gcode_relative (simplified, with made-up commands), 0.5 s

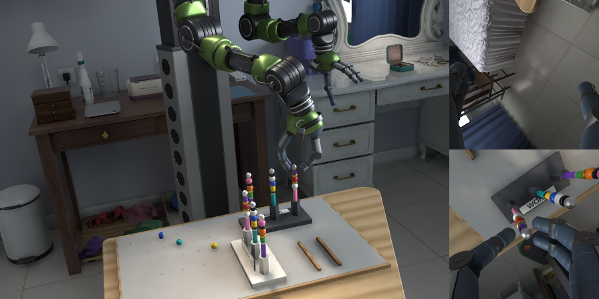R 630 -185 171, -17 -15 -97, -72 -66 23, 20, tips 0 -19 145, 12 18 146, -12 18 146. L 438 224 246, 66 0 -76, -75 6 -65, 126, tips 0 75 145, 12 -74 147, -12 -74 147. Base. Camera 1452 -957 670, -77 52 -37, 59 81 -9

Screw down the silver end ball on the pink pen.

T1 G91 G1 X-3.2 Y0.5 Z-0.8 A-0.1 B0.1 C42.4 S20.0
